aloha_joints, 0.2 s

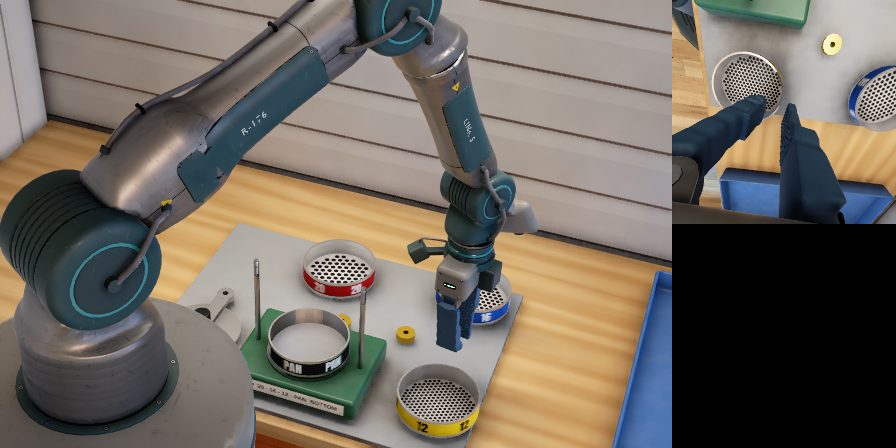R joints 51 59 97 0 25 67, 381 -433 117, -1 1 -100, 88 -47 -1, 24. Torso joints 392. Base. Camera -834 -267 1203, 80 1 -60, 3 -100 2
[0.891, 1.031, 1.690, 0.004, 0.433, 1.164, 0.27, 0.392, 0.000, 0.000, 0.000]

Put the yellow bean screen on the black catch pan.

[0.895, 1.101, 1.655, -0.005, 0.391, 1.168, 0.27, 0.392, 0.000, 0.000, 0.000]
